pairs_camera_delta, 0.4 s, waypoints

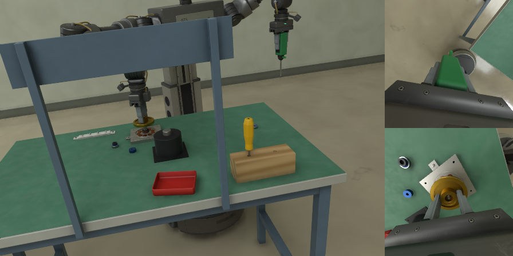R -208 -43 1363, 10 91 40, 21 -42 88, 38. L 435 -402 1584, 10 91 41, -86 28 -42, 42. Base. Camera 575, -10 -91 -41

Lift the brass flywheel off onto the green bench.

R: position x=-25 y=-31 z=-47 rotation rx=-0.3 ry=+0.1 rz=-0.1 grip=-10 | L: position x=+1 y=-2 z=+1 rotation rx=-0.3 ry=-0.7 rz=-0.4 grip=-12
